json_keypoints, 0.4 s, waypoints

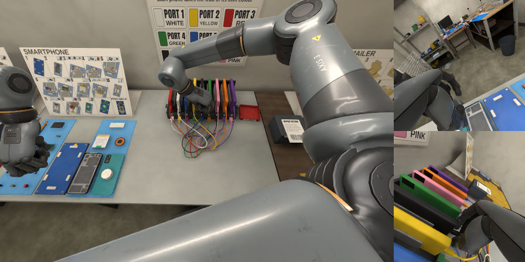R 533 -175 95, 9 -2 -100, -37 -93 -1, 15, tips 17 31 124, 25 63 124, 6 63 124, -13 40 67. L 407 360 176, 2 9 -100, 98 -22 0, 8, tips 18 -29 108, 25 -63 109, 6 -44 75, -13 -40 66. Base. Head -17 56. Camera 118 -21 579, 53 -17 -83, -30 -95 0
{"right": {"points": [521.9, -171.6, 214.9, 539.1, -158.1, 95.6, 525.9, -191.0, 95.2], "thumb": [16.6, 31.2, 124.0], "index": [25.0, 63.3, 124.3], "middle": [5.6, 63.0, 124.2], "ring": [-13.1, 40.0, 66.7]}, "left": {"points": [404.8, 349.3, 295.1, 420.8, 356.6, 175.5, 393.1, 362.8, 175.6], "thumb": [17.6, -28.7, 108.0], "index": [25.4, -63.2, 108.8], "middle": [5.6, -44.0, 74.7], "ring": [-13.1, -40.0, 66.3]}, "base": [0.0, 0.0, 0.000], "head": [-0.304, 0.984]}

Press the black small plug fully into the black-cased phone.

{"right": {"points": [522.0, -171.4, 214.7, 536.8, -164.1, 95.3, 528.5, -184.7, 95.1], "thumb": [16.6, 38.1, 123.0], "index": [24.8, 56.9, 124.4], "middle": [5.6, 56.5, 124.2], "ring": [-13.3, 40.0, 66.8]}, "left": {"points": [404.7, 349.4, 295.0, 420.5, 356.7, 175.5, 393.3, 362.9, 175.5], "thumb": [17.5, -28.8, 107.9], "index": [25.0, -62.4, 108.7], "middle": [5.6, -43.3, 74.6], "ring": [-13.3, -40.4, 66.0]}}
